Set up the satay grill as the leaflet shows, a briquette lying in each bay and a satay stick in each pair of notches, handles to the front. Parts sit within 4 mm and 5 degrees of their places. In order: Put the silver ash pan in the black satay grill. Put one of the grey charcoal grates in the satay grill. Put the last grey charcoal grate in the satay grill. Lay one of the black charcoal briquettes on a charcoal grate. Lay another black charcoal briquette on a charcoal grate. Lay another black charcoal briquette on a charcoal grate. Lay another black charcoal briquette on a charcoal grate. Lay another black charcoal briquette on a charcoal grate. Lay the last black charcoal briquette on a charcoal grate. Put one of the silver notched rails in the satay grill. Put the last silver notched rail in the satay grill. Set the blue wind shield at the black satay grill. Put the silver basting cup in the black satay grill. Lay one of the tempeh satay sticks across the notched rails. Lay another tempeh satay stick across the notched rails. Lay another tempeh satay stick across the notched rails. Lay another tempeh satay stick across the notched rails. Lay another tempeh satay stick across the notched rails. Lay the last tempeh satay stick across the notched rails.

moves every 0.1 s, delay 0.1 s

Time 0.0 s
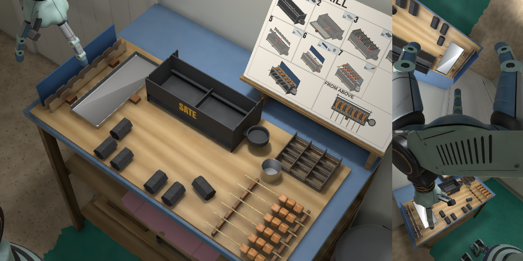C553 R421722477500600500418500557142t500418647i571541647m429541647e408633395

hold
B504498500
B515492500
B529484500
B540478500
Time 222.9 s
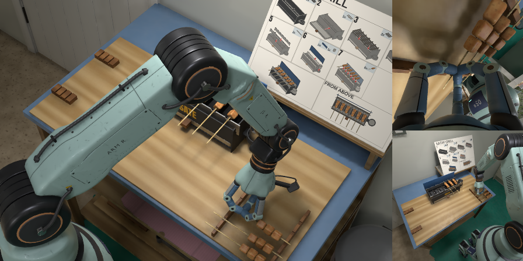C553 R527800415475591466447458426000t500491632i506503632m494503632e496674416

R485465525500485500500
R483470529499483500500i495498497
R482476530499482500500t500503498
R482479530500482501500
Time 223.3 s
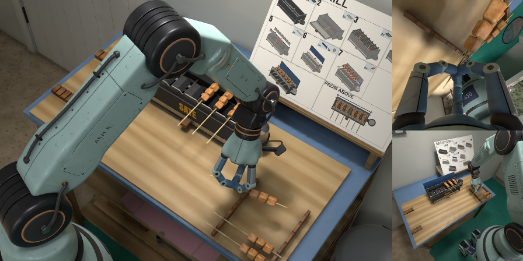C553 R521786426485591461465458416000t500491632i506503632m494503632e485663420

R482482529500482501500
R482484530500481500500
R482486530500481500500
R482488530500482500500
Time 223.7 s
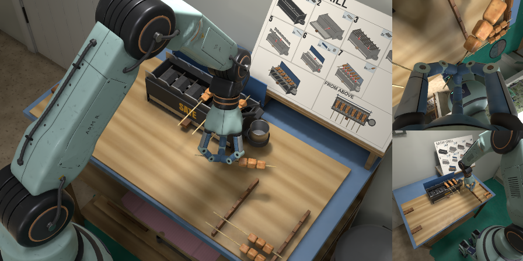C553 R513778439497591458491458410000t500491632i506503632m494503632e474657425

R482489530500482500500
R482490530500481500500
R482491529500482500500
R481492530500481501500
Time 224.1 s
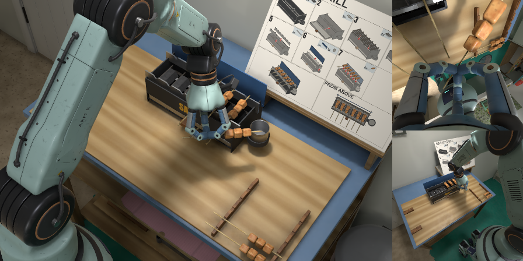C553 R505773453509591459517458411000t500491632i506503632m494503632e465655429

R481493530500481501500
R483494529500482500500
R482496530500482500500
R482498529500482500500
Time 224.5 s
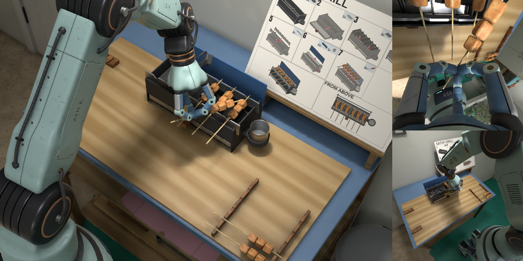C553 R498770466520590462542457420000t500491632i506503632m494503632e458654433

R482500529501481500500
R482503530501481500500
R483507529500482500500
R484512526500483500500
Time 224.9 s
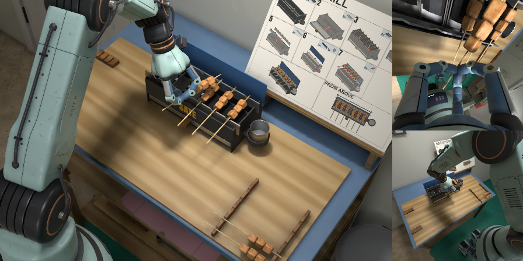C553 R490771480530590470563457435000t500491632i506503632m494503632e451655437

R489516518501488500500
R494516510501494500500
R497511504
R499503501500499500500
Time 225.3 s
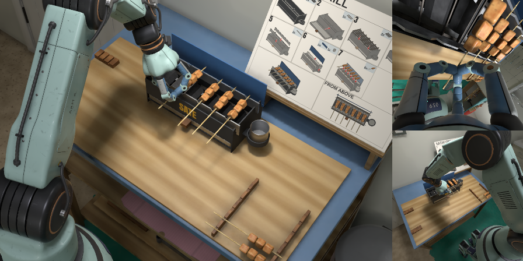C553 R486777487534590474572457445000t500491632i506503632m494503632e449659443

hold
hold
hold
R502506500502499499500
R503511500504499498500
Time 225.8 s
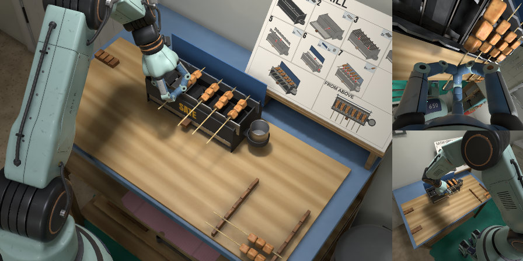C553 R486777487535590475572457446000t500491632i506503632m494503632e449660443

R502512499
R500510500502500499500
R500506500
hold
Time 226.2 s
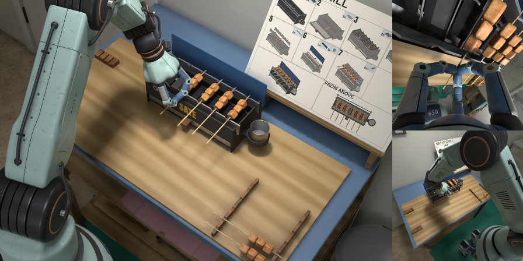C553 R487782487537591479572458445000t500491632i506503632m494503632e449661444

hold
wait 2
Rt500502499i496498498m503498498
Rt500498500i501501499m498501499
Rt500494500i506504500m493504500
